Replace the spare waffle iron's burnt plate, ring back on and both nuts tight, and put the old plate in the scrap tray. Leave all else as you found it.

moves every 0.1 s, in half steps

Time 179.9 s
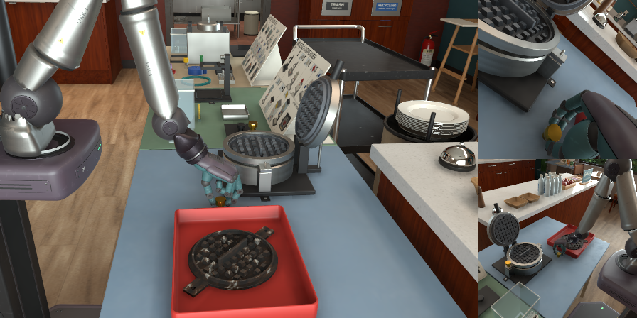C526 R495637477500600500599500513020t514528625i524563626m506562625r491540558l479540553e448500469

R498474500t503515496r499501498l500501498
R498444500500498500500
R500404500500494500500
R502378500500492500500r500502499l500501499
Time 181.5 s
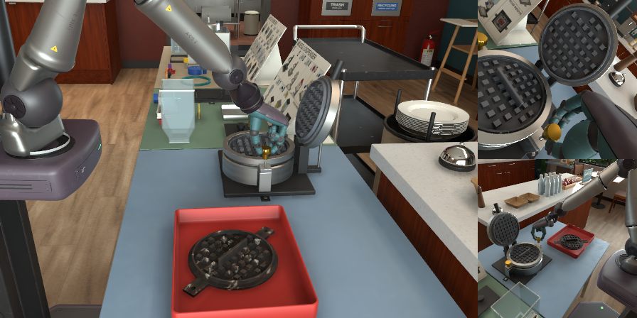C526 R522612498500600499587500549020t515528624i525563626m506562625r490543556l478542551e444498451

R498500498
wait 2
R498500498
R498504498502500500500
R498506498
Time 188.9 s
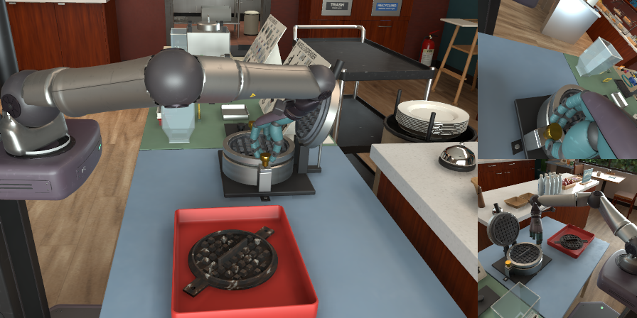C526 R522616497500600501422500562025t515529625i524569625m506568625r490540566l479539559e477550430

Rt501505498i500496499m500495498r500500499
Rt501511497i499493499m500492498r500500497l500500497
R498498500t502516495i499491498m499490497l501500497
R498498500500512500500t502516495r500500497
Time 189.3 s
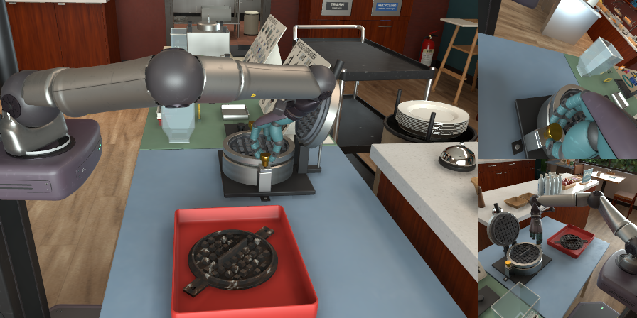C526 R522617497500600500422500562021t515530624i524566625m506566625r490540564l479539557e477550430

R498498498500552500500t502517494r500500497l501501498
R498498498500594500500r500500497l501500498e451468422
R498498498500622500500t501518494i499493498r500500497l500500498
R498498498500630500500t501519494i499492498m500491497r500500497l500500498
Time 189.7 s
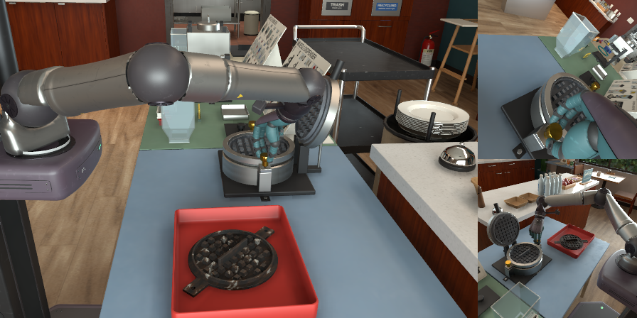C526 R522617497500600500457500590020t515531624i524566625m506565625r491540561l479540555e470545420

R498498500500632500500l500500498
R498498500500632500500r500501498l500501498
R496500500500632500500r500501498
R496500500502626498500
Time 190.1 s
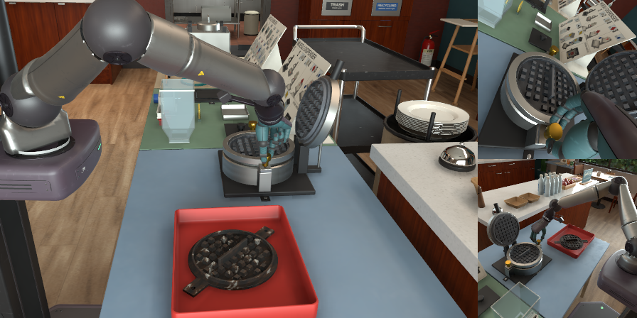C526 R521617497499600499535501594020t515530624i524565625m506565625r491540558l479540552e457525418

R498500500502606498500
R498500500500586498500r499501499l500501499
R498500500500572500500
R498500500500566500500
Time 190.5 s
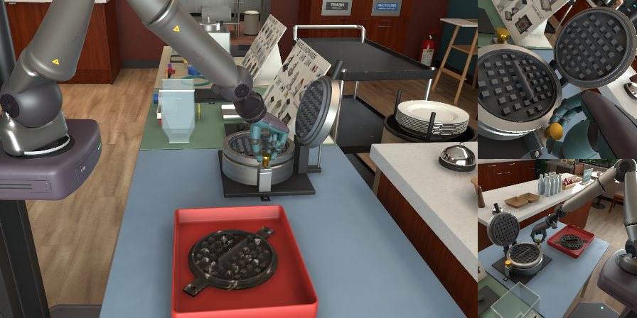C526 R521617497499600500580501559020t514531624i524565625m506565625r490541557l478541551e449503442

R500500500500562500500r500502499
R498500500498556500500
R498502500498554500500
R498502500498552500500
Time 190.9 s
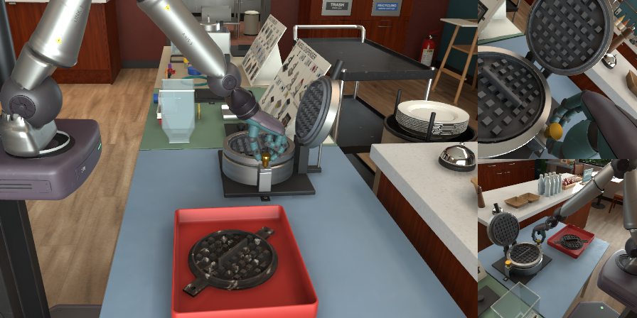C526 R521617497499600501596500527020t515531624i524565625m506565625r490543556l478542551e443497469

R498502500498554500500e459510646
R498502500496558500500e457520645
R498502500496562500500
R500502500496566500500
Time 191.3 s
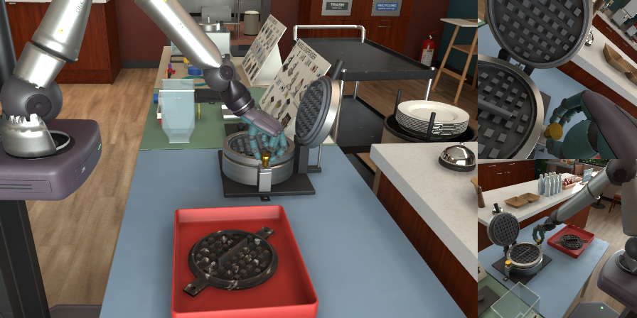C526 R521617498500600502600501492020t515531624i524565625m506565625r490543556l478542551e435499493

R500502498496578500500e463550626
R500502498496598502500
R500502500496616502500
R498502500496628500500
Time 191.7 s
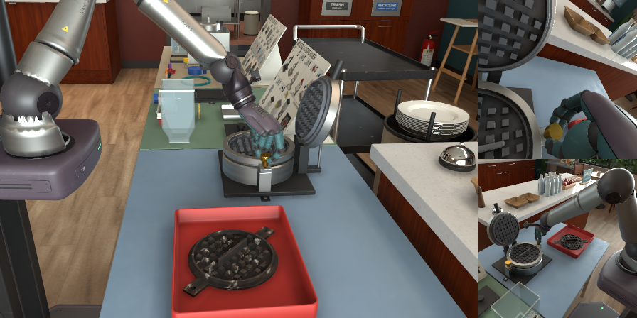C526 R521616498499600502581501441020t515530624i524565625m506564625r490543556l478542551e429508513

R498502500496632500500
R498502500498632502500
R498502500498632504500
R498502500498632504500
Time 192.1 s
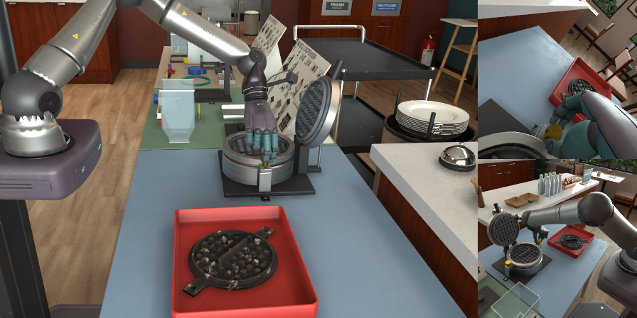C526 R522616498501600501513501401020t515530624i524565625m506564625r490543556l478542551e436524525

R498502500498614504500t500511497i499496499m500496499
R496502500498576504500t500501500i500499500m500499500
R496502500500520504500t501498500i500502500m500502500
R494502501500454502500t502496500i500504500m500504500
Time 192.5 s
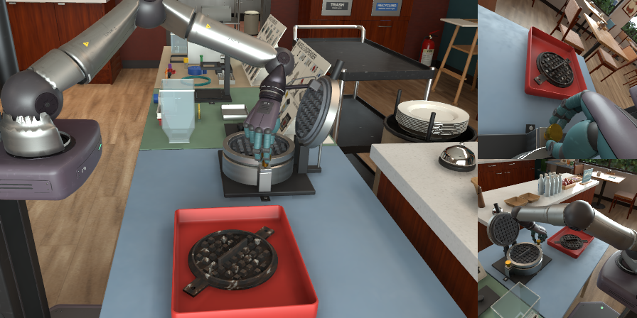C526 R522616498501600500463500407023t513528624i524565625m506566625r490543556l478542551e447533524

R494502501500404502500t502496500i500505500m500504500
R494500501500376500500i500502500
R496498500500368500500t500498500i500501500r500499502l500499502
R496498500500366500500i500501500m500501500r500498506l500498505
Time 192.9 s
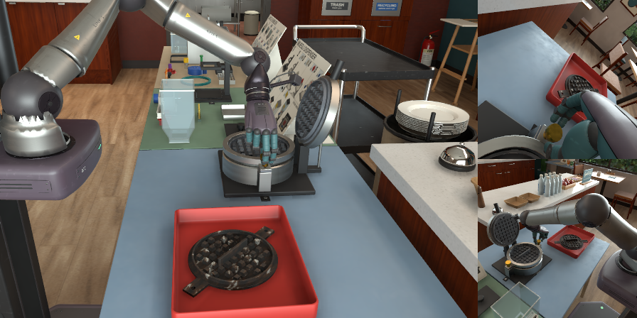C526 R522617497500600501526501403031t515524624i524569625m506569625r490543556l478541551e434522524

R496500500498366500500t500499500r500499505l500499504
R496500500498366498500r500499503
R496500500500374498500r500500502l500500502
R496498500500392498500r500500502
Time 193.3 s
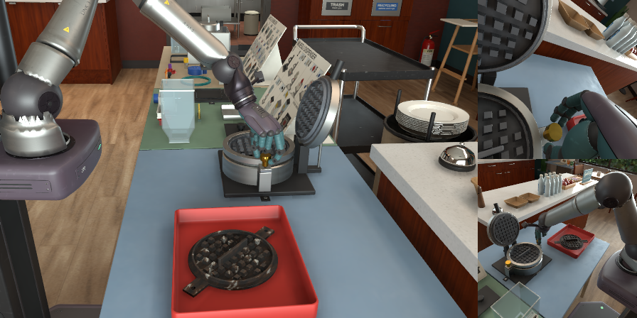C526 R521617497499600500587501451032t515523624i524570625m506570625r490541562l478540556e430507511

R498498500502408498500m500501500r500500502
R498498500502418498500r500500502l501500502
R500496498502430498500r500500502
R500494498500438498500r500500502
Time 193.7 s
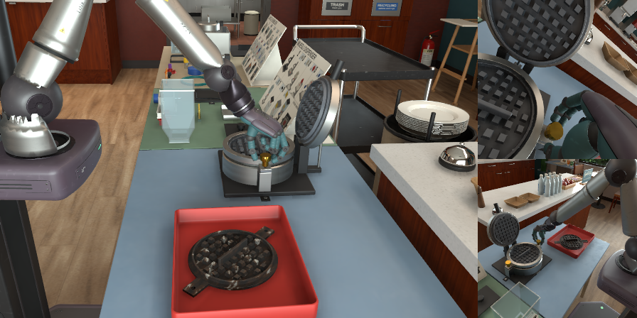C526 R521617497499600500600501500033t515523624i524570625m506571625r490541564l479540558e437498488

R500496500500444500500l500500501
R500496500500446500500r500499501l500499501
R502496498502446500500e539512352
R500496498502444500500
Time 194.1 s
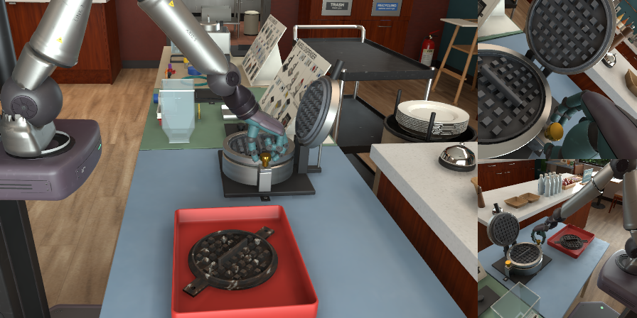C526 R521617497499600499594501534033t515523624i524570625m506571625r490540566l478539559e444497465

R500496498502442500500
R500494498504440500500e534552344
R502494498504438500500
R500498500502422500500
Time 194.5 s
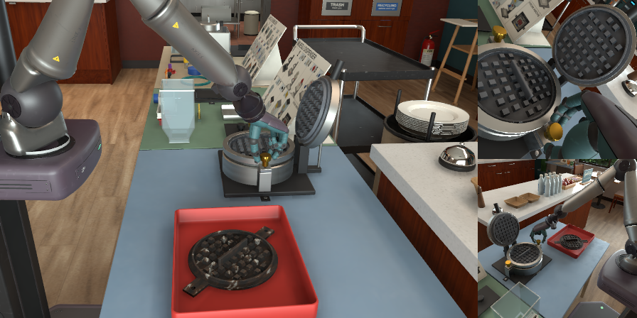C526 R521617497499600499576501565033t515523624i524570625m506571625r490540566l478539559e450505439

R500498498502398500500
R502496496502380500500e556656366
R503494494504372500500
R502496498504368500500
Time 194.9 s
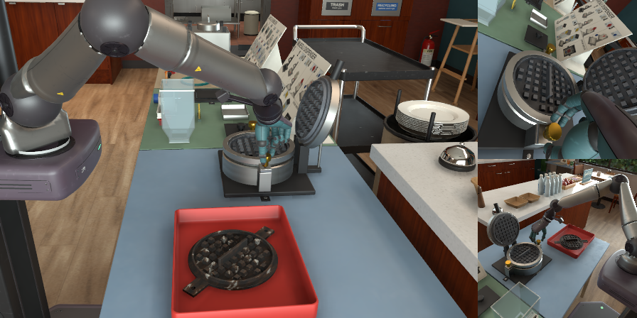C526 R522616497500600499520501598033t515523624i524570625m506571625r490540566l478539559e459529416

R500500500502368500500
R498502502502368500500
R496502502500368500500t500503500i500499500m500498500
R494502505500394502500t500505500i500496500m500495500
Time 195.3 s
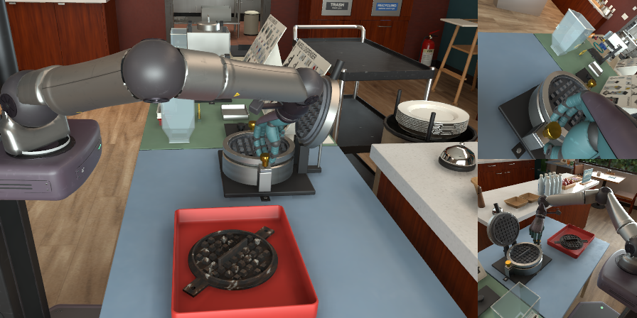C526 R522616497501600501452500588033t515523624i524570625m506571625r490540566l478539559e472546423

R496500504498432502500t500505500
R496500502498468502500t500505500i500502500m500495500
Rt500504500m501500500
Rt500504500
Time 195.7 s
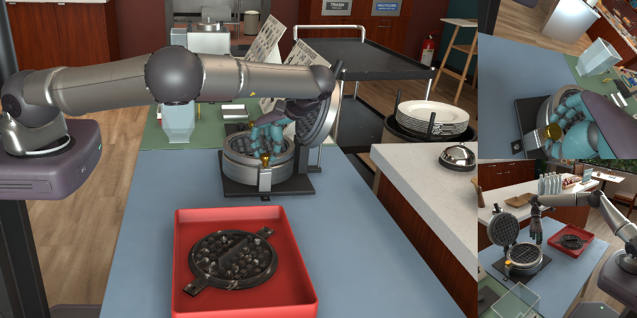C526 R522616497500600501422499562025t515529625i524570625m506566625r490540566l478539559e477549431

Rt500504499i499497500m500497499
Rt501511496i499492499m499492497r500500497l501501498
hold
R498500500498532500500t501508498i500497500m500495499r500500497l501500497
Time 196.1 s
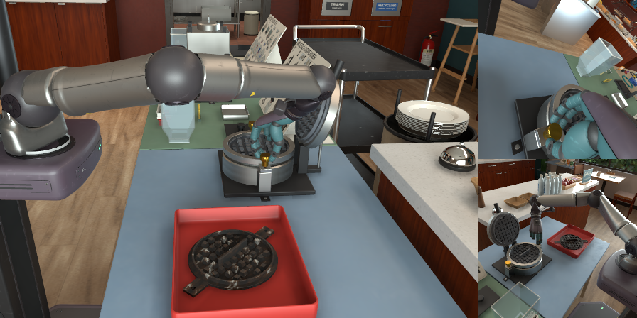C526 R522616497499600501421499562021t515530624i523567625m506566625r490540564l479539558e477549431

R498498498498576500500t501510497m500495498r500500497l500500498
R496498498500612500500t501512497i499497499m500494498r500500497l500500498e440456413
R496498498500626500500t501513497i499496499r500500497l500500498
R496498498502630500500t502515496i499495499m500493498r500500497l500501498
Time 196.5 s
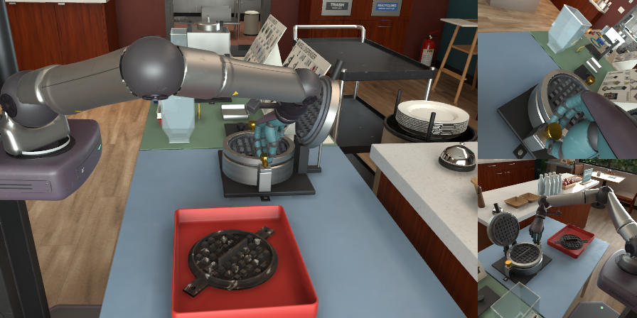C526 R522617497500600499457500590021t515530624i524567625m506565625r490540561l479540555e469542419

R496498500502632500500t502517495i499494498m500492497l500501498
R496498500500632500500i499493498r500501498l500501498
R496500502500632500500t502512496i499496499m500494498r500501498l500501498
R496500502500616498500t502514496i499495499m500493498l500501498
